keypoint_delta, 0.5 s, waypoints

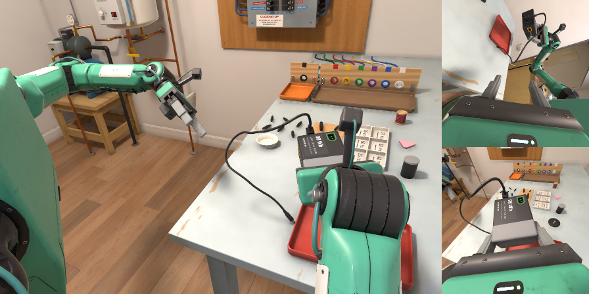R 151 339 425, 12 47 88, 99 -10 -8, 75. L -99 347 649, 49 35 -80, -30 -79 -53, 62. Camera 527, -5 54 84, 99 10 0

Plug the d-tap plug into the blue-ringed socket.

R506517481556513497527533453 L500500500500500501500500500
